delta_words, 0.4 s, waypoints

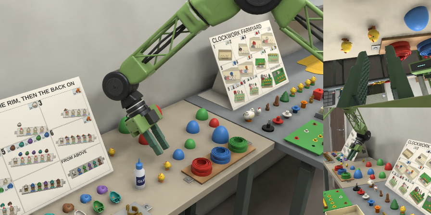R 15 642 932, 54 77 -34, 53 0 85, 26. Base. Camera 699, 1 47 88, 100 -1 0

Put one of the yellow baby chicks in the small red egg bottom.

R right 5 up 1 near 1 tipaway 7 ccw 10 tipleft 13 B500500500
